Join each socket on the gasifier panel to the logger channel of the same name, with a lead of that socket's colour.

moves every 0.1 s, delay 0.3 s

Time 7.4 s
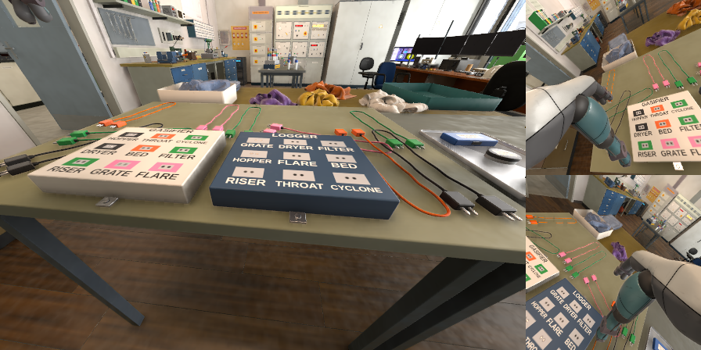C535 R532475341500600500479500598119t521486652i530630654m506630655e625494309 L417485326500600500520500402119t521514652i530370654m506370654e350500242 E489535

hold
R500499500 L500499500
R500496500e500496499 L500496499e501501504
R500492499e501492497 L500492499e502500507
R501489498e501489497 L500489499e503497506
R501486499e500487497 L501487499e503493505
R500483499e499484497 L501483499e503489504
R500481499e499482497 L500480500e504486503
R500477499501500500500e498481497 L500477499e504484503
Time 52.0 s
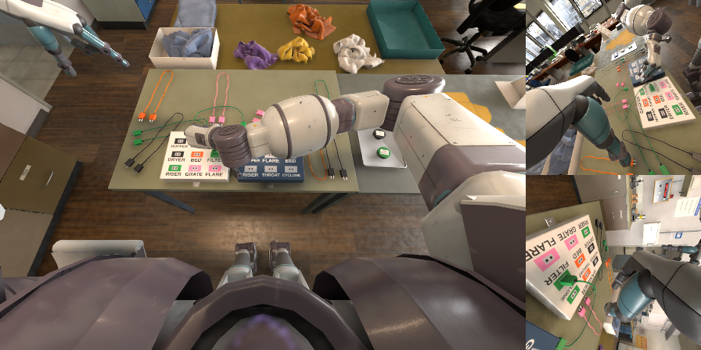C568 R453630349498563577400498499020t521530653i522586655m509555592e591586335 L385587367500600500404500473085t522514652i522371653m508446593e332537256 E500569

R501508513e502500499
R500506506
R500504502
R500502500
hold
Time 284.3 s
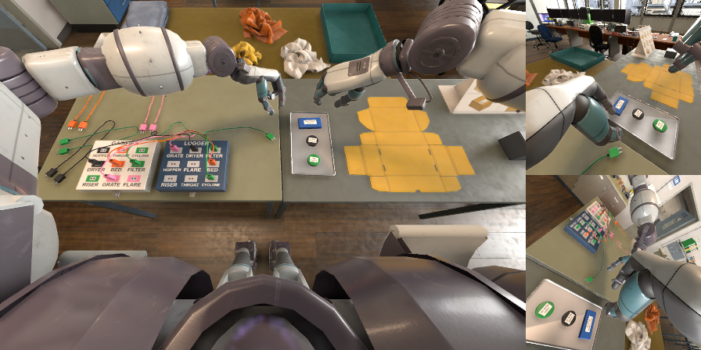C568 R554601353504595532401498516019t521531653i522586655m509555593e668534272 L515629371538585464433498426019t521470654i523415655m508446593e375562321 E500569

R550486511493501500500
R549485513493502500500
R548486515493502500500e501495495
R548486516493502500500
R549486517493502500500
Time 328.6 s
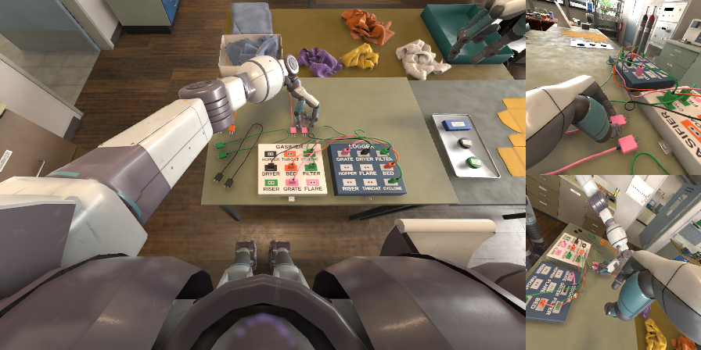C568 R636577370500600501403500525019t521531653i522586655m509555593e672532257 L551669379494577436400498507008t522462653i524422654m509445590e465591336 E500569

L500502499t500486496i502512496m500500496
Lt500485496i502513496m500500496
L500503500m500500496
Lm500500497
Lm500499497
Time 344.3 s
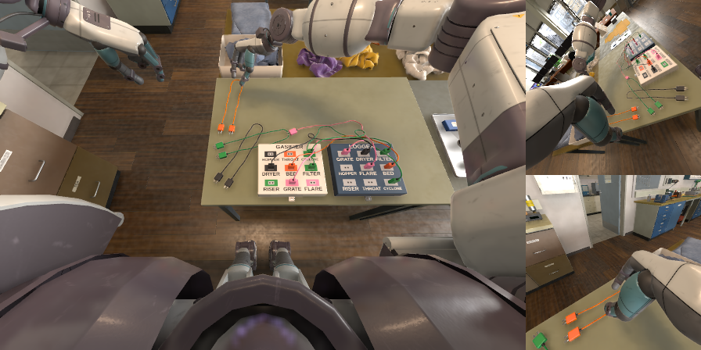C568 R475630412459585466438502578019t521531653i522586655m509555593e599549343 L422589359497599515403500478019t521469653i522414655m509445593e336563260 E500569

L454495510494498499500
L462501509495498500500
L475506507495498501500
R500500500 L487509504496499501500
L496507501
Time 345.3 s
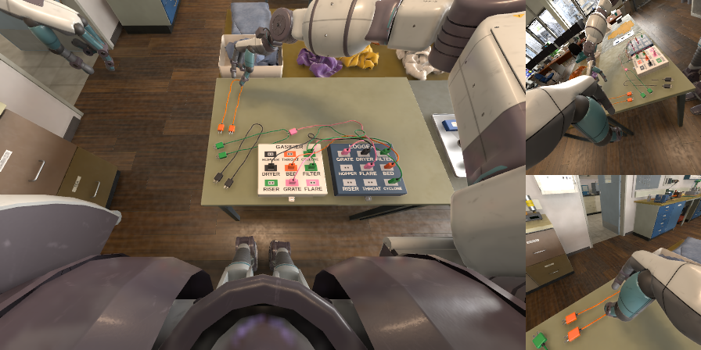C568 R475630412460585466438502578019t521531653i522586655m509555593e599549343 L386586367499600500404499473019t521469653i522414655m509445593e335559259 E500569

B497494500
B495489500
B493484500
B492480500
B490477500
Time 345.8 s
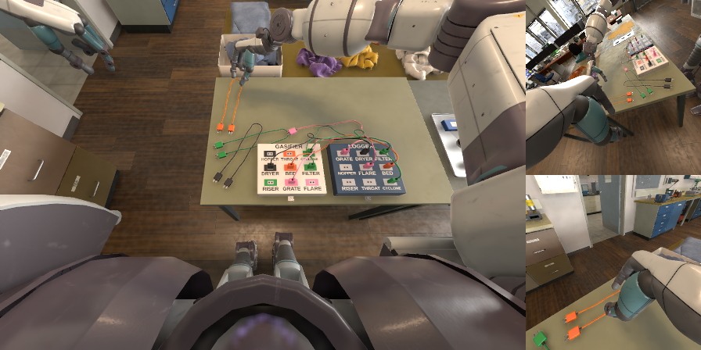C568 R476630412460585466438502578019t521531653i522586655m509555593e599549343 L387587367500600500404500473019t521469653i522414655m509445593e336559259 E500569

B488474500
B487471500
B486468500
B485466500
B485464499
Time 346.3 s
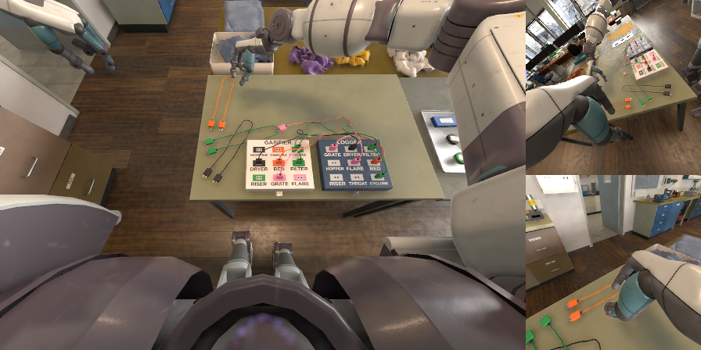C568 R475630412460585466438502578019t521531653i522586655m509555593e597549343 L387586367500600500404500473019t521469653i522414655m509445593e334559260 E500569

B484463499
B483462500
B483462500
B484463500
B485464500
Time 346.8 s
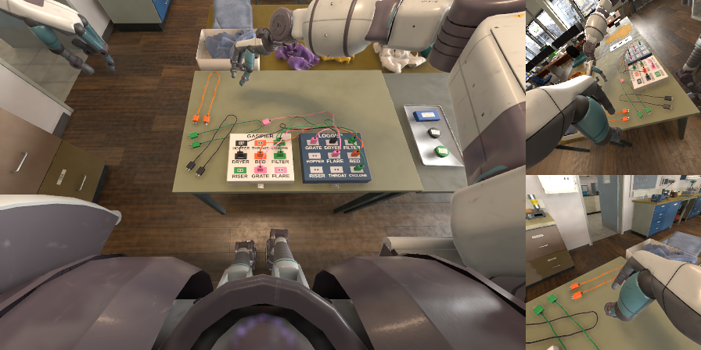C568 R475630412459585466438502578019t521531653i522586655m509555593e596549344 L386586367499600500404499473019t521469653i522414655m509445593e333559260 E500569

B485465500
B486468500
B487470500
L499500500 B488473500
B489477500
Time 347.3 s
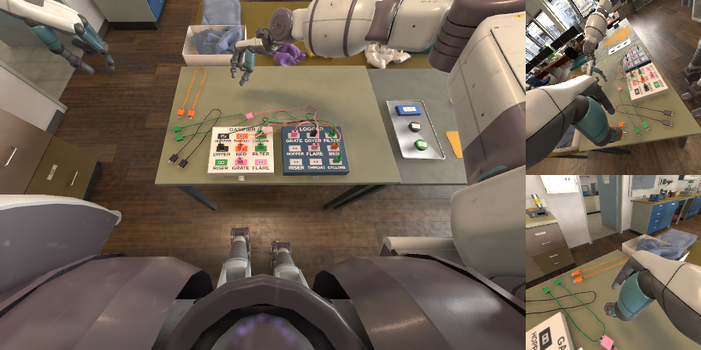C568 R475630412459585466438502578019t521531653i522586655m509555593e597549344 L386586367499600500404499473019t521469653i522414655m509445593e333559260 E500569

B491480499
B493484499
B495489500
B497493500
hold
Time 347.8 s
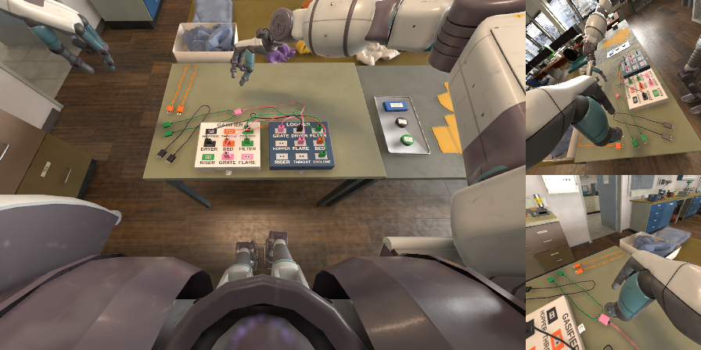C568 R475629412459585466438502578019t521531653i522586655m509555593e597549344 L386586367499600500404499473019t521469653i522414655m509445593e334559260 E500569

hold
hold
R499508500
R499517499
R499529499
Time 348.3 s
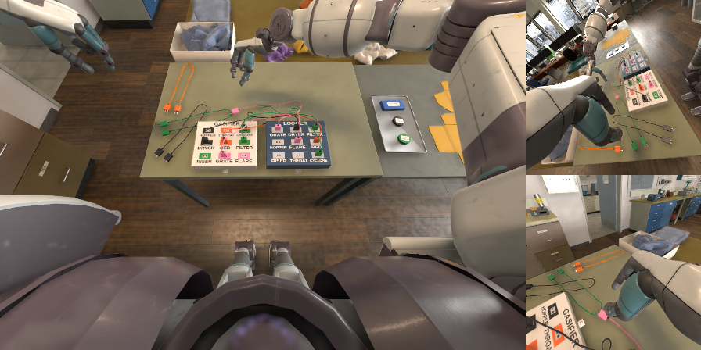C568 R475630412459585466438502578019t521531653i522586655m509555593e599549343 L387586367499600500404499473019t521469653i522414655m509445593e335559259 E500569

R498537499e491524499
R496543499e489528499
R495543499e489529498
R497540498e490528497
R498532499e491522497
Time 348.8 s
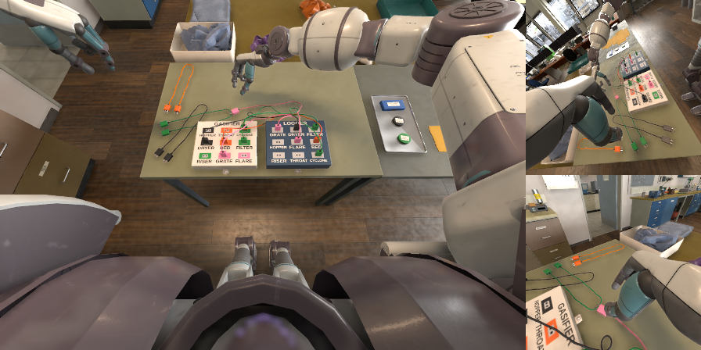C568 R474644412460585466438502578019t521531653i522586655m509555593e596557343 L386586367499600500404499473019t521469653i522414655m509445593e335560259 E500569

R499522500e493515497
R499515499e496510498
R499505500e498504499
Re499501499
R500501500
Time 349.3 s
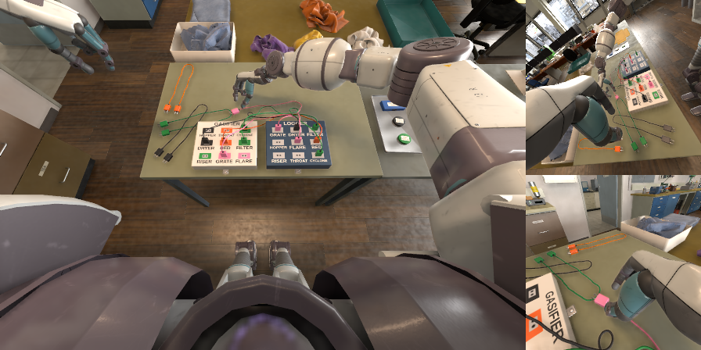C568 R473661411460585465438502578019t521531653i522586655m509555593e591570341 L387586367499600500404499473019t521469653i522414655m509445593e335559259 E500569

hold
hold
hold
hold
hold
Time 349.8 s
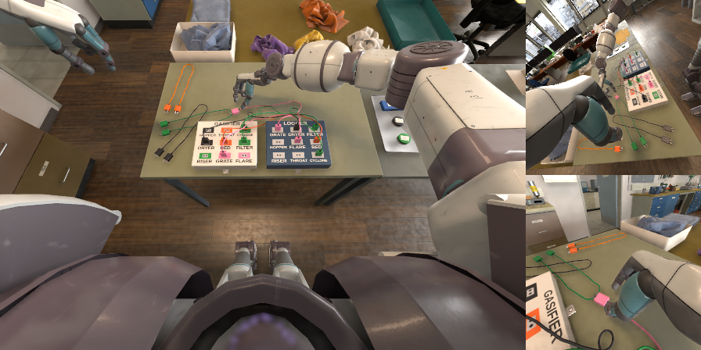C568 R473662411460585466438502578019t521531653i522586655m509555593e590572341 L387586367499600500404499473019t521469653i522414655m509445593e335560259 E500569

R496507494498506504500
R493514489495513507500
R495518489495514508500e507507496
R497513495497512507500e506505497
R499509497498508505500e503505497
Re501503498
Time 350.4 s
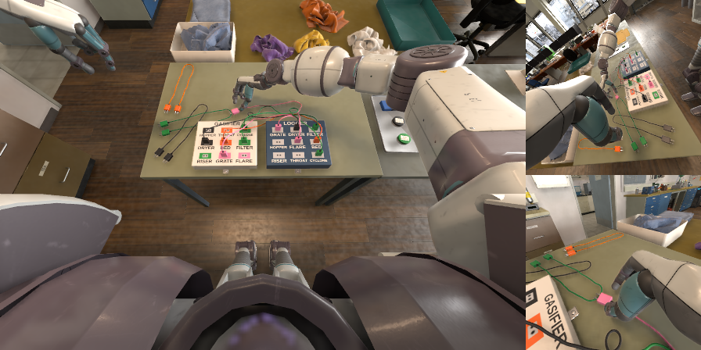C568 R471665409452581467445502584019t521531653i522586655m509555593e592573340 L387587367500600500404499473019t521469653i522414655m509445593e335560259 E500569

R500502500500501500500
hold
hold
hold
Rt500503500i500496500
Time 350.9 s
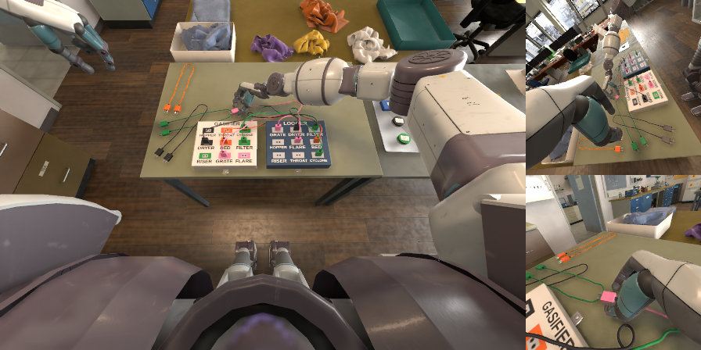C568 R470669408443576471456501590019t521531653i523585655m509555593e593575339 L386586367499600500404499473019t521469653i522414655m509445593e335559259 E500569

Rt500504500i501495500
Rt500504500i501494500
Rt499504500i500494500
R500502500t499504500i500495500
Rt499504500i501494500
R500503500t499503499i500496499
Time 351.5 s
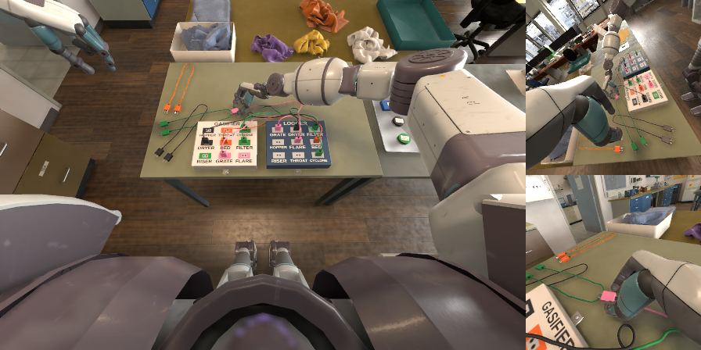C568 R470669408443577471456501590014t522533653i523581655m509555593e593575339 L387586367499600500404499473019t521469653i522414655m509445593e335560259 E500569

Rt499509497i501492497m500500497
Rt500515496i502487495m500499496
Rt500516496i502486496m500500496
R500502500500500500500t500515496m500500496
Rm500500496
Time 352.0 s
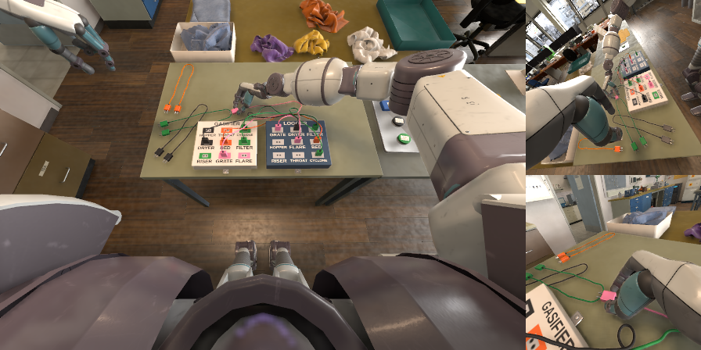C568 R470669408443577471456501590010t523535653i524576655m509555591e593575339 L386586367499600500404499473019t521469653i522414655m509445593e335560259 E500569

Rm500500496
Rm500500496
hold
R499496501501498498500m500500496
R499487502503494493500
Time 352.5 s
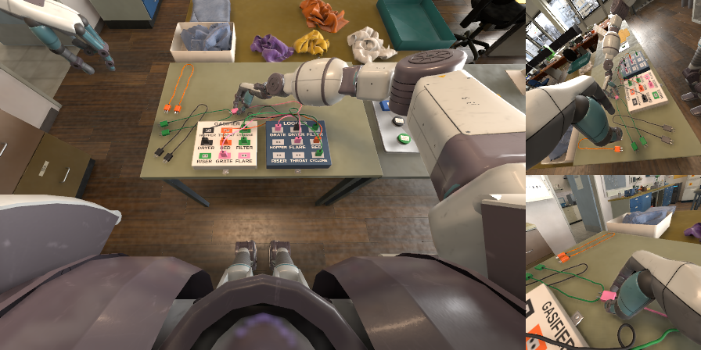C568 R470669408442576471456501590009t523536653i524575655m509555584e593575339 L387586367499600500404499473019t521469653i522414655m509445593e335560259 E500569

R498474503506491489500
R498462504508490487500t502513497i502488496m500501498
R499456503508489486500t502515496i502486495e483432517
R499452503508488486500e482432513
R499452499509488486500e484434508
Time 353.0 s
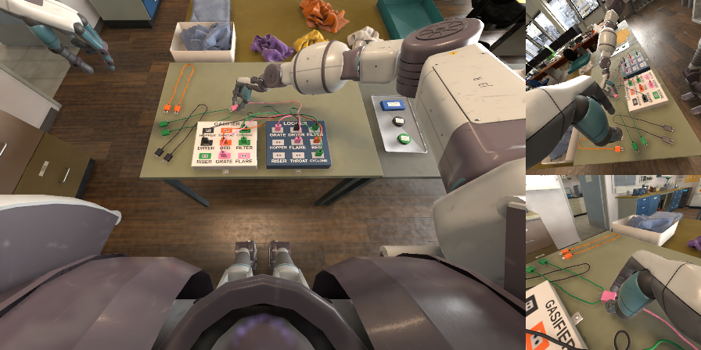C568 R470661408454584471448501586009t521536653i524576655m509555580e590564343 L386586367499600500404499473019t521469653i522414655m509445593e335559259 E500569

R501456491510488487500e486435503
R502463480510488487500e491440499
R503472469511488488500e495449495
R505485460511489489500e497460494
R504490459511489490500e505477494
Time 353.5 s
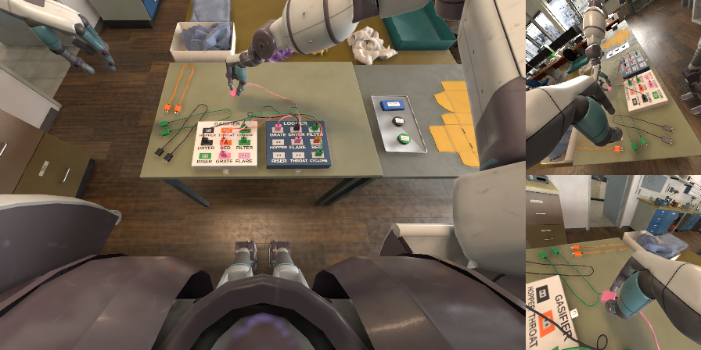C568 R471638407481596481431501573009t521536653i524576654m509556579e582528348 L387586367500600500404500473019t521469653i522414655m509445593e335560259 E500569

R504497457510489490500e517501496
R504499456511489490500
R505496456513488491500
R504495454514488492500
R504497452513488492500e507502498
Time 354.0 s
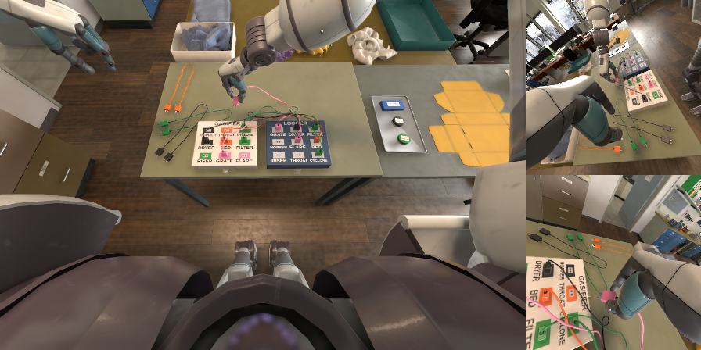C568 R474632388501600498419502559009t521536653i524576654m509556578e585512346 L387587367500600500404500473019t521469653i522414655m509445593e336560260 E500569

R505498452513488492500e502501500
R506498453514488493500t503515496i502487496e500502500
R507501452514489494500e498507502
R508502453515489494500e495510503
R508510453514488495500e491519506
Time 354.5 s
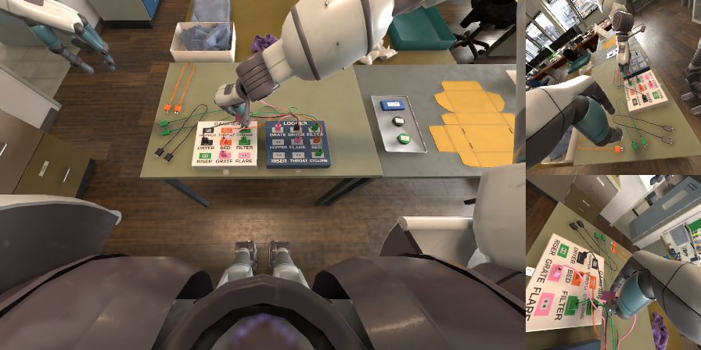C568 R477629364513596526409502540009t521536653i524576654m509556578e591515344 L386586367500600500404500473019t521469653i522414655m509445593e335559259 E500569

R506518459515488496500e492533507
R504531472515488496500e499558504
R502537484516489497500e509572498
R502539490515489498500e516575491
R502531492515489499500e520565486
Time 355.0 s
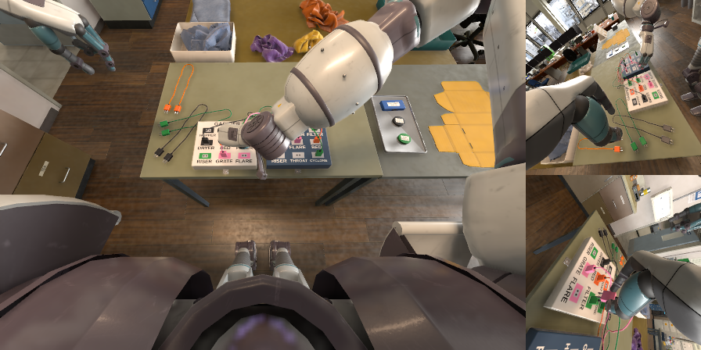C568 R481634339512581557402502518009t522536653i524576655m509556578e589525347 L387586367500600500404500473019t521469653i522414655m509445593e335560259 E500569

R502521493512491499500e520550484
R501513495509494499500e518535485
R500507498505497500500t502511497i501491497e513522488
Rt502506499i500495499e509512493
R500502500500499500500
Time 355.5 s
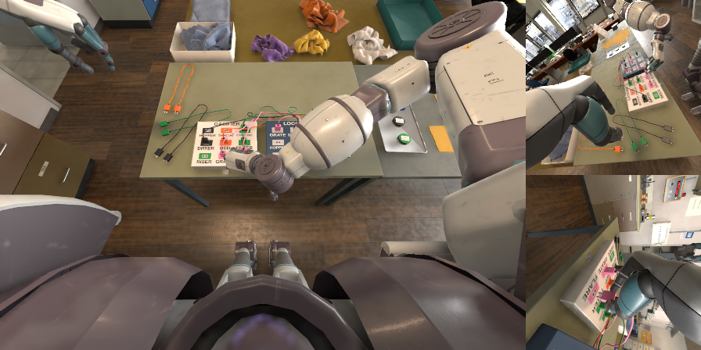C568 R482649335502563577400503501009t522536653i524576655m509556578e597559342 L386586367499600500404499473019t521469653i522414655m509445593e335559259 E500569

hold
hold
hold
hold
R499501501500498499500t500507498i501493498e502501499
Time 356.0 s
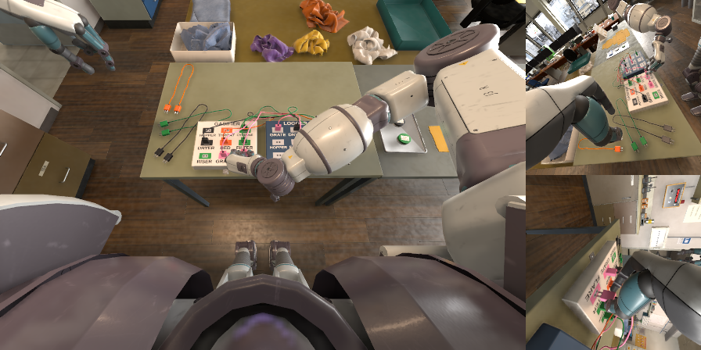C568 R482651335501561579400503498010t523536653i523577655m509556578e601565338 L387586367499600500404499473019t521469653i522414655m509445593e335559259 E500569

R498502503501496498500t500508498i501491498e503501499
R498503503501496498500e504503497
R499503501e505507495
R499504500e505509495
R500505499e503507497
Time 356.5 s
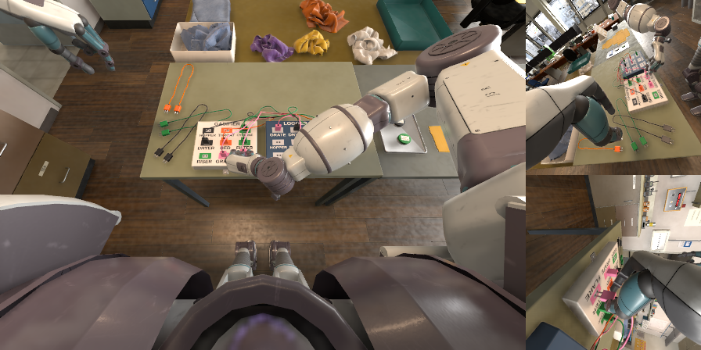C568 R481651335499560580400505495010t523536653i523577655m509556578e602566338 L387586367499600500404499473019t521469653i522414655m509445593e335559259 E500569

Re501503499
hold
R500501500
hold
hold
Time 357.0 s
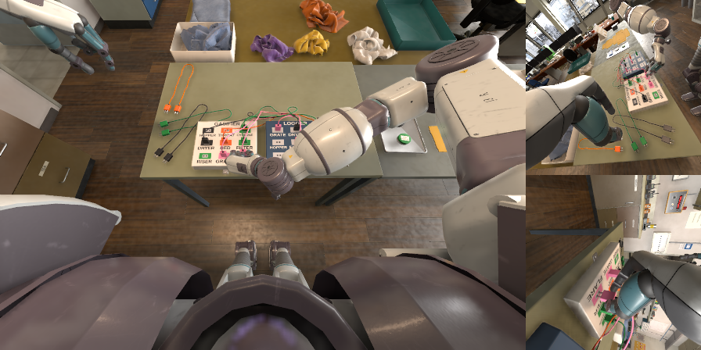C568 R481653336498560580400506494010t523536653i523577655m509556578e603569337 L386586367499600500404499473019t521469653i522414655m509445593e335559259 E500569

hold
R500501501
R500502501
R501503500t500509498i501490497
R501504500500501501500t501511498i502488497
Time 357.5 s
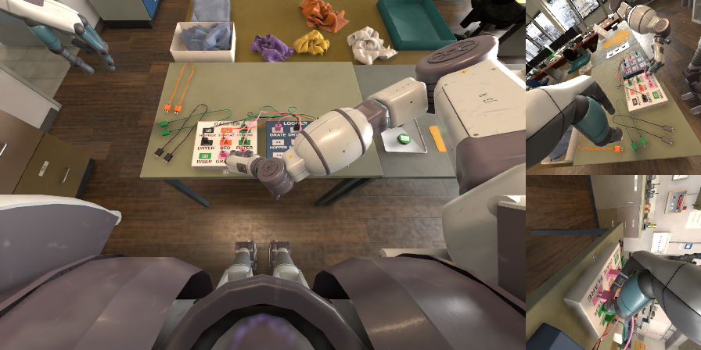C568 R481653336498560580400505494010t523536653i523577655m509556578e603569336 L387586367499600500404499473019t521469653i522414655m509445593e335559259 E500569

R501505501500501502500t501512497i502487496
R501507502500501502500t502514496i503485495
R501507502500501501500t502515496i503483494
R501506501500501501500t502517496i503481494
R501507502500501501500
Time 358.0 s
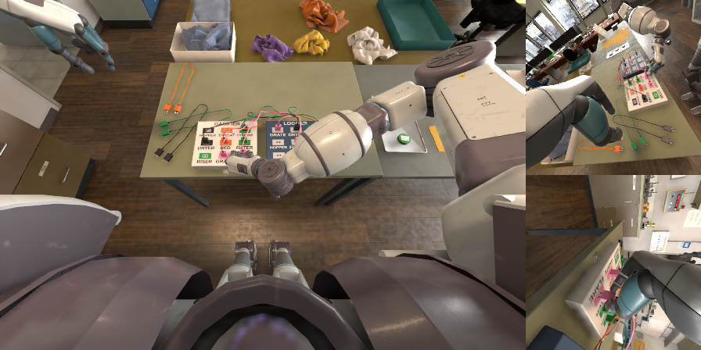C568 R481654336498560580400503495009t522537653i523577655m509556578e604571336 L387586367499600500404499473019t521469653i522414655m509445593e335559259 E500569

R501507502i503482494
R501506502499500500500t504516496
hold
hold
hold
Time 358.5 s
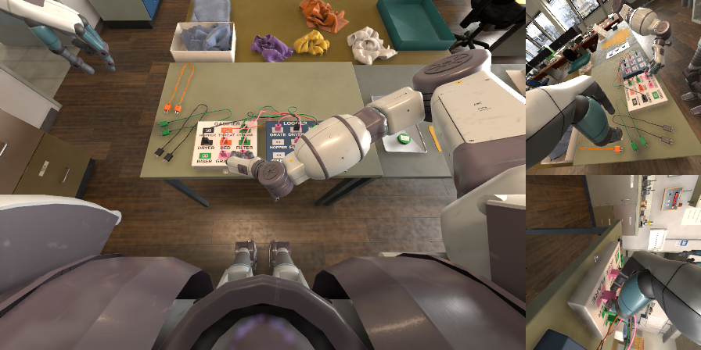C568 R481655336498560580400501497008t520538653i523577655m509556578e605574334 L387586367499600500404499473019t521469653i522414655m509445593e335559260 E500569

R501504502t504510498i502488497
R501502501500500500500t501502499i501497499
R500501500t500499500i500501500
R500498500
R500491502498500500500t500499500
R500485504497501501500i500501500e503484503
R500484504496501501500t500497500i500503500
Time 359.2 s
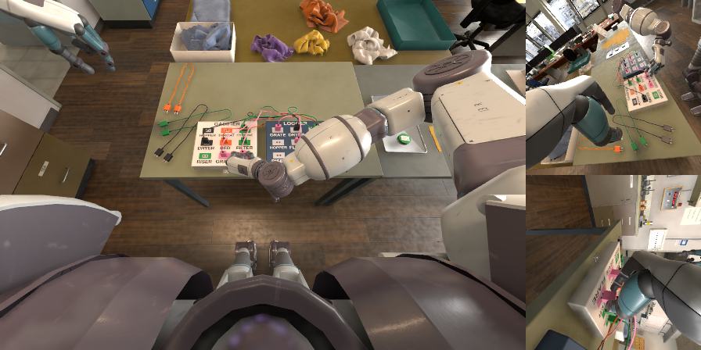C568 R481655335498560580400501497011t520536653i523579655m509556578e605574334 L387586366499600500404499473019t521469653i522414655m509445593e335559259 E500569

R500487503t500497500i499504500m500500501
R500494502498500500500m500499506
Rt501499500m500498509
Rm500497507
Rm500498505
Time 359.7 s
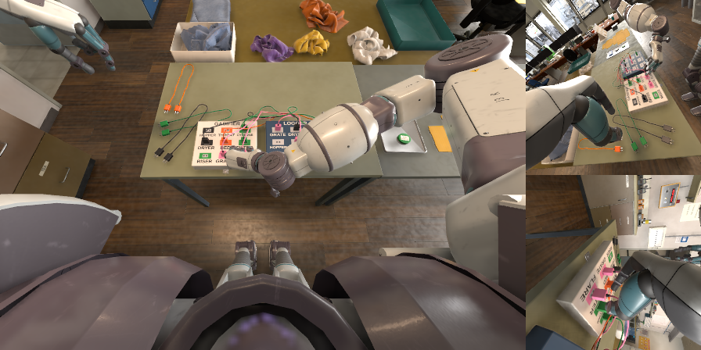C568 R481649337498564577400500497015t520533653i523583655m509556579e607568335 L387586367500600500404500473019t521469653i522414655m509445593e335560259 E500569

Rt501501500i501496499m499501506
R500500500t500504500i501493499
R500500501i501494500
Rt500503500i500496500m500501501
R500501501t500503500i500496500
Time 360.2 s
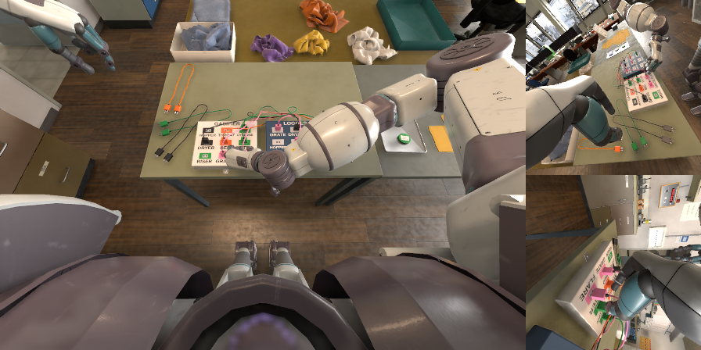C568 R481649337498564576400500497013t521534653i523581655m508553591e607567335 L387586367499600500404499473019t521469653i522414655m509445593e335560259 E500569

Rt500503500i500495500
Rt500503500i501495500
R500501500t500503500i501495500
R500502500t500503500i501495500
R501504500t500503500i500495500
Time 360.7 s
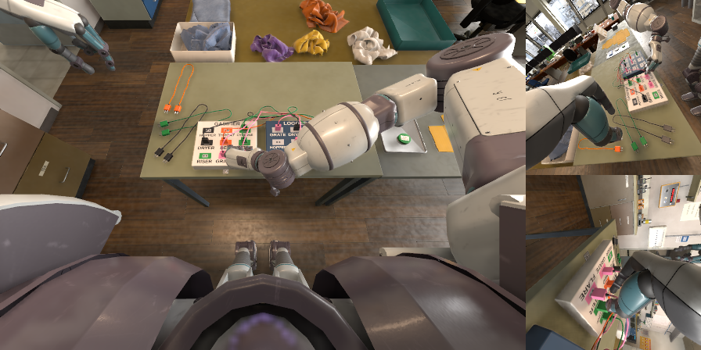C568 R481649338498564576400500498006t521538653i524574655m508554593e607567335 L387586367499600500404499473019t521469653i522414655m509445593e335560259 E500569

R502506500t500504500i500495500
R502508500t500504500i500499500
R503508500t500504500
R504510501t500501500e500504499
R504512501t500502499i501492498e499505500
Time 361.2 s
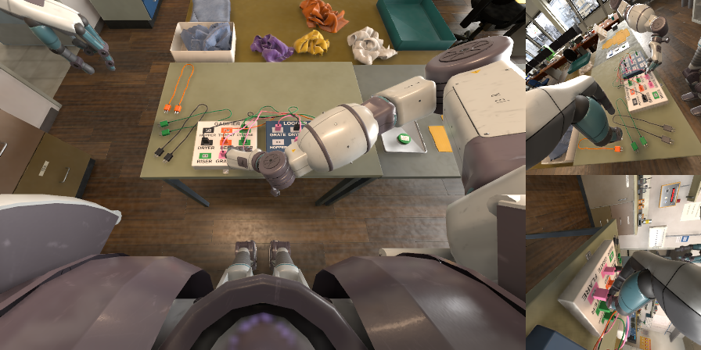C568 R481650338498564577400500497000t522544653i524568656m508554593e607568335 L387586367499600500404499473019t521469653i522414655m509445593e335560259 E500569

R503513501t501505498i502487496m500500496e500506499
R504511502t501508497i503483495e500504498
Rm500500496e500503498
R504511502m500500496
R504511503499501498500m500500496
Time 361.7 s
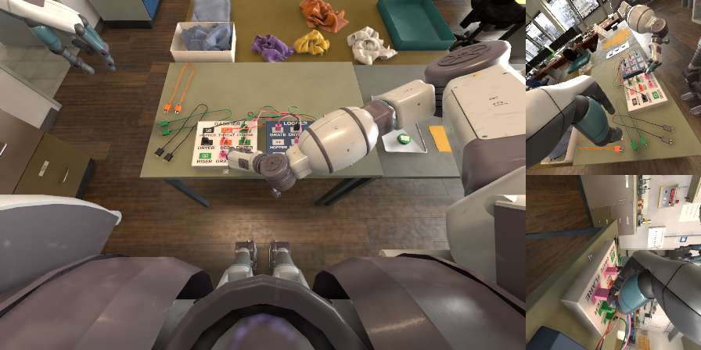C568 R482652338497564577400499497000t522547652i524569656m508555590e608569334 L387586367499600500404500473019t521469653i522414655m509445593e335560260 E500569

Rm500500496
Rm501500496
Rm501500496
Rt501507498i503485495m500500497
R504508502499500499500t500501499i501493497m500500501
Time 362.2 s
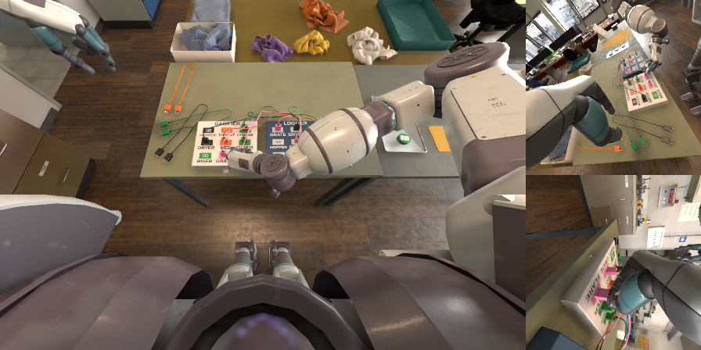C568 R482652338497563577400498498000t521547652i524569656m508555584e608570334 L387587367500600500404499473019t521469653i522414655m509445593e336560260 E500569

R502505502t500491501i499506499m500500507
R501502501500501499500t500484501i498515499m500500508
R500498500t500485501i498516499m499500508
R498490499500500500500i498516500m500500503e497492503
R498481501m500500503e499484505
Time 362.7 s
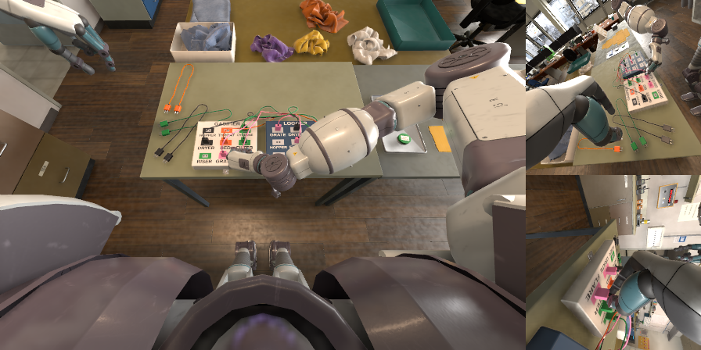C568 R482652338497564577400498498000t521543652i524572655m509554586e609570334 L387586367499600500404499473019t521469653i522414655m509445593e335560259 E500569

R499470505i500501500m500500502e502476506
R500464511i500498500e504469506
R500466524i500497500e505464505
R500473536e506465503
R500482543e506470502
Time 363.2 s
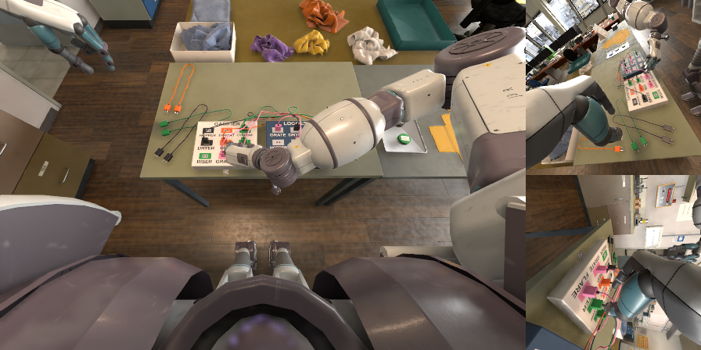C568 R482644338497563577400498498020t521531653i522588655m509554592e609564335 L387586367499600500404499473019t521469653i522414655m509445593e335559259 E500569

R500486546500500500500e504474501
R499489547e502477501
R499492546e500480501
R500497541e498487502
R500501534
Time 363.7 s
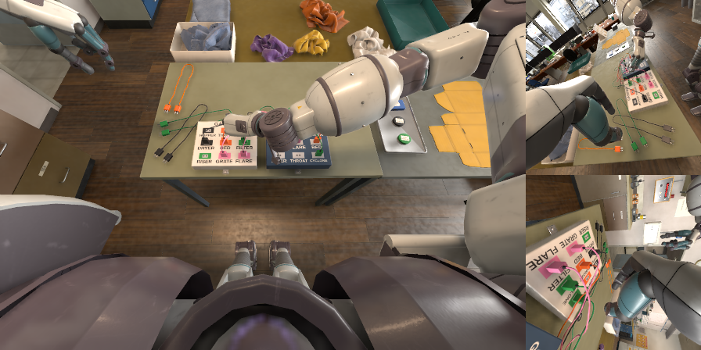C568 R481629360497563578400498498019t521530653i522586655m509554592e611547337 L387586367499600500404499473019t521469653i522414655m509445593e335559259 E500569

R500506522
R500506512
R500505504
R500503501
hold
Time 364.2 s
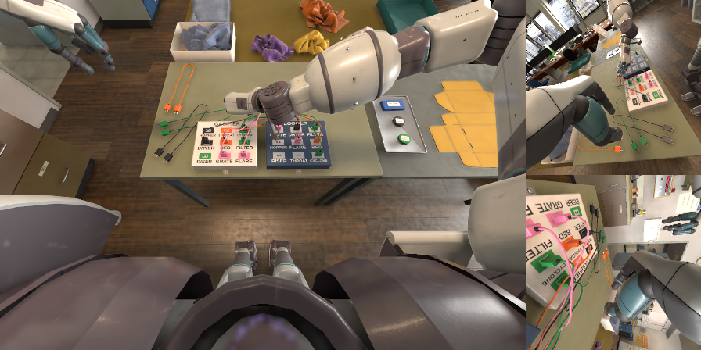C568 R481629378497563577400498498019t521530653i522586655m509554592e611541338 L387586367499600500404499473019t521469653i522414655m509445593e335559259 E500569

hold
hold
B502500503
B506499514
B512497529
B518496544
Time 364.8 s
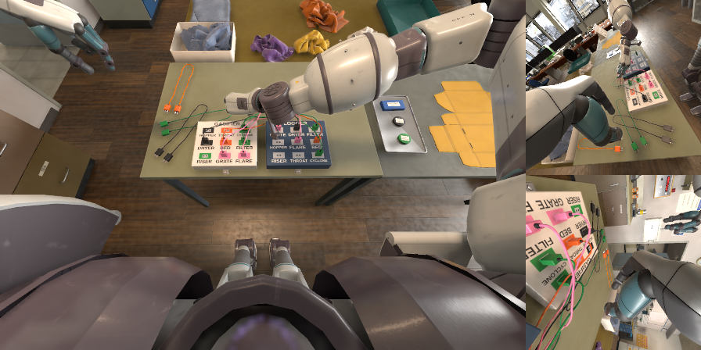C568 R481630379497563577400498498019t521530653i522586655m509554592e611542338 L387586367499600500404499473019t521469653i522414655m509445593e335559259 E500569

B523495555
B527494564
B529494569
B530495571
B530495570
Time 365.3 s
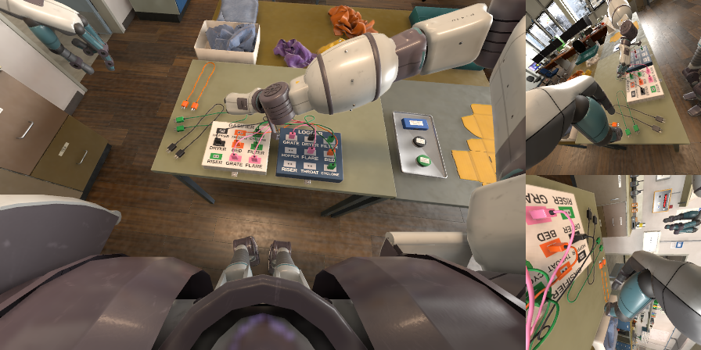C568 R481630379497563577400498498019t521530653i522586655m509554592e613542334 L386586367499600500404499473019t521469653i522414655m509445593e335559262 E500569

B528495565
B524495557
B519496546
B513497532
B506499517
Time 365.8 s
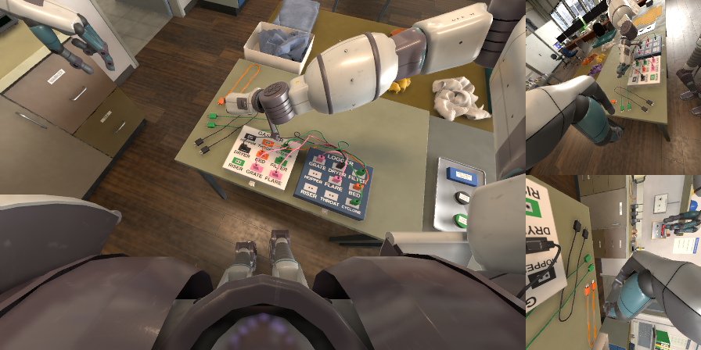C568 R481630379497563577400498498019t521530653i522586655m509554592e613542334 L387586367500600500404500473019t521469653i522414655m509445593e336559261 E500569

hold
hold
hold
hold
hold
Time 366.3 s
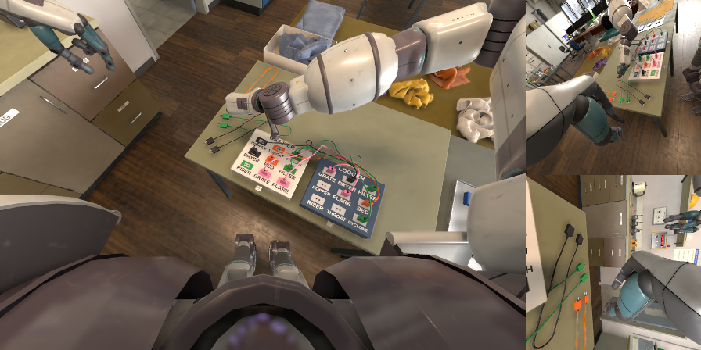C568 R481630379497563577400498498019t521530653i522586655m509554592e611542338 L387586367500600500404500473019t521469653i522414655m509445593e335559259 E500569

hold
hold
hold
hold
hold
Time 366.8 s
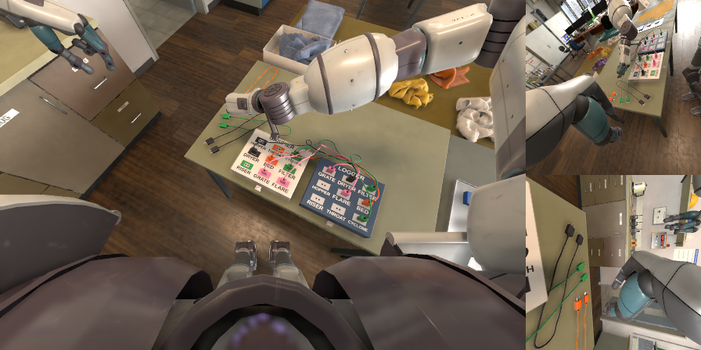C568 R481630379497563577400498498019t521530653i522586655m509554592e611542338 L387586367499600500404499473019t521469653i522414655m509445593e335559259 E500569

R500500501
R501501503500501500500
R501502507499502499500
R502503512498504499500e497503501
R504503517498505498500e498506501
R506506521497507498500e497507501
